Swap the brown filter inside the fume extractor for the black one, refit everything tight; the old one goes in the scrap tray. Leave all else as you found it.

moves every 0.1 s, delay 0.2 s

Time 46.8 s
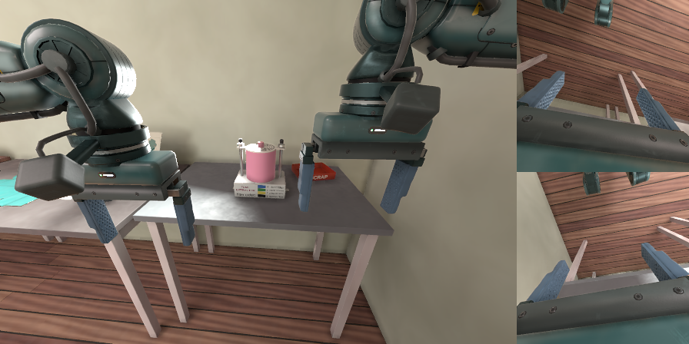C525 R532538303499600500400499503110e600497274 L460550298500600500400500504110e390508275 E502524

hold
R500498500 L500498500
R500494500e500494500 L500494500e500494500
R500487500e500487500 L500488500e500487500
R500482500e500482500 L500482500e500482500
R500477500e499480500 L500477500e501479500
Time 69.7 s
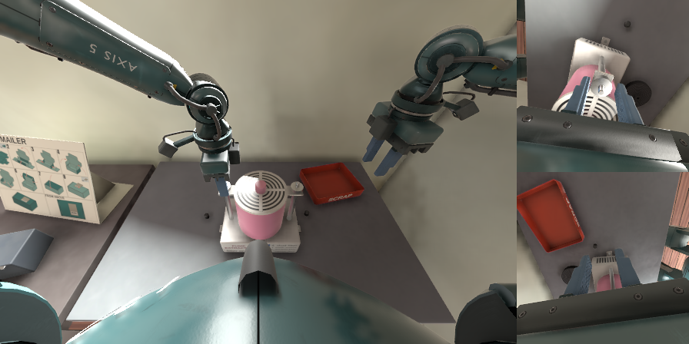C546 R567570323500600500513500401036e623515272 L480584318501600500492500600041e426485289 E500546

L500501499500515501500
L500500500499530500500
L499500500499544500500
L499501500500553500500
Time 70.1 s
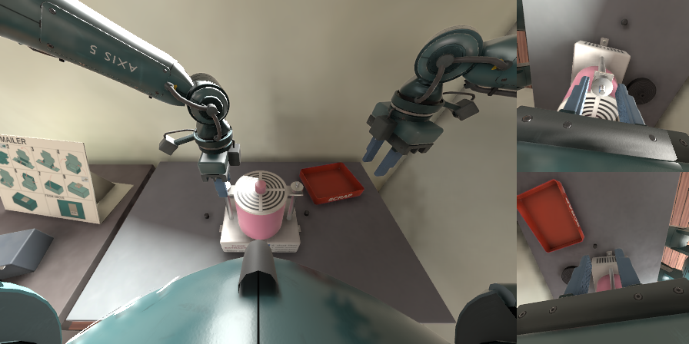C546 R567570323500600500513500401036e623515272 L480584318500600500508500600041e426486289 E500546

L500501499500558500500
L500500500500558500500
L500500500500558500500
L500500500500558500500e492514506
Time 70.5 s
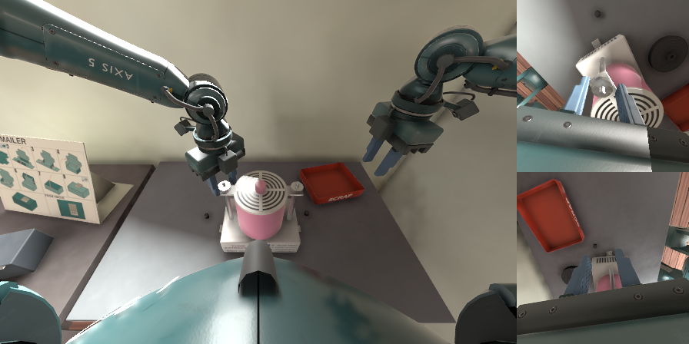C546 R567570323500600500513500401036e623515272 L480585318500600500578500563041e419493293 E500546

L500501500500558500500
L500501500500559500500
L500500500500559500500e494512504
L500500500500558500500
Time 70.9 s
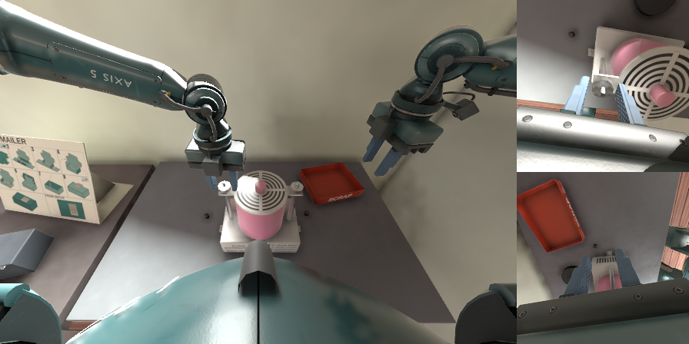C546 R567570323500600500513500401036e623515272 L480585318500600500598500480041e414500296 E500546

L500500500500558500500
L500501500500558500500
L500501500500557500500e497509503
L500500500500558500500
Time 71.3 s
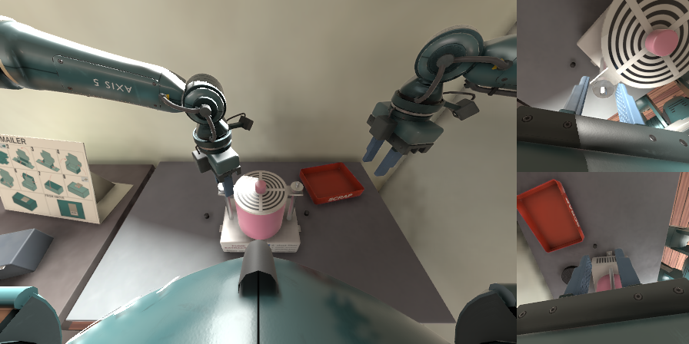C546 R567570323500600500513500401036e623515272 L480585318500600500546500411041e411506298 E500546

L500500499500559500500
L500500500500558500500e498509503
L500501500500558500500
L500500500500558500500
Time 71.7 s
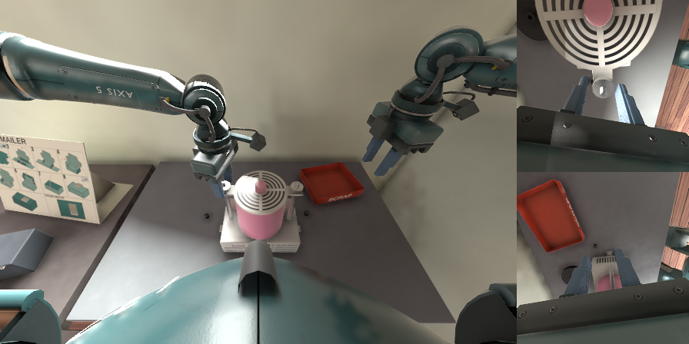C546 R567570323500600500513500401036e623515272 L480585318500600500461500408041e410511299 E500546

L500500500500558500500e499509502
L500501500500559500500
L500501500500559500500
L500500500500558500500e500506502
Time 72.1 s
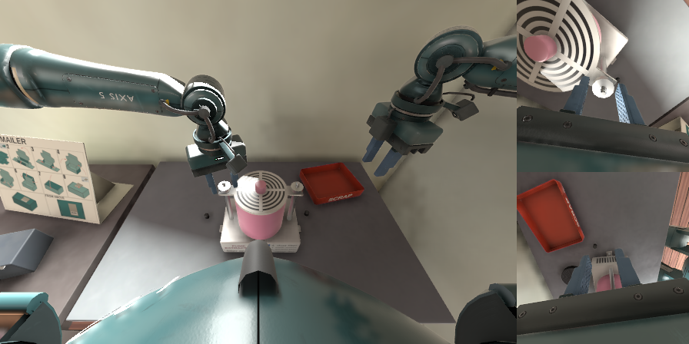C546 R567570323500600500513500401036e623515272 L480585318500600500404500472041e408515300 E500546

L500500500500557501500
L500500500500556500500
L500501500500549500500e499506501
L500501500500537500460
